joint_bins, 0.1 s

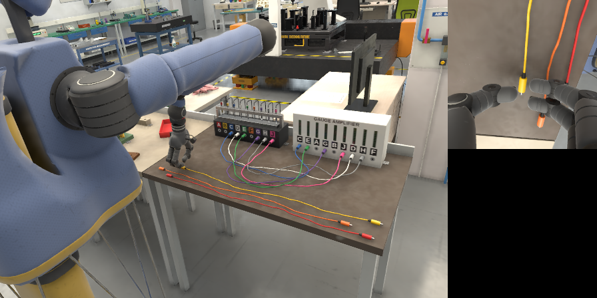R joints 97 13 -119 115 -57 -7 5, 573 79 32, 0 10 -99, -100 -7 0, 16, tips 0 -19 158, 15 19 160, -15 20 160. Torso joints 790. Base. Camera -346 -898 779, 70 55 -47, 57 -81 -10

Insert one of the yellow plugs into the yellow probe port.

126 127 127 126 127 127 128 24 128 124 129 128 130 129 128 129 129 128 128 128 128
